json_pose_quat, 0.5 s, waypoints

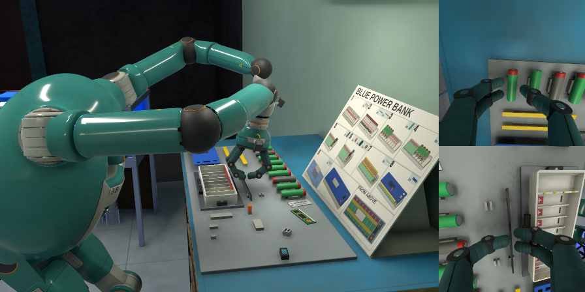R 501 -18 39, -19 -4 -98, -96 -19 19, 6, tips 0 -12 129, 12 11 131, -12 11 131. L 547 319 49, -1 -1 -100, 20 -98 1, 25, tips 0 22 145, 12 -21 146, -12 -21 146. Base. Camera 512 -1047 481, -7 94 -32, 100 7 -2
{"right": {"position": [0.501, -0.018, 0.039], "rotation": [0.076, 0.770, -0.631, -0.058], "gripper": 0.006, "thumb": [0.000, -0.012, 0.129], "index": [0.012, 0.011, 0.131], "middle": [-0.012, 0.011, 0.131]}, "left": {"position": [0.547, 0.319, 0.049], "rotation": [0.003, 0.995, 0.103, -0.003], "gripper": 0.025, "thumb": [0.000, 0.022, 0.145], "index": [0.012, -0.021, 0.146], "middle": [-0.012, -0.021, 0.146]}, "base": [0.000, 0.000, 0.000]}

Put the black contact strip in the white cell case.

{"right": {"position": [0.501, -0.017, 0.023], "rotation": [0.076, 0.770, -0.631, -0.057]}, "left": {"position": [0.547, 0.319, 0.048], "gripper": 0.026, "index": [0.012, -0.021, 0.147], "middle": [-0.012, -0.021, 0.147]}}
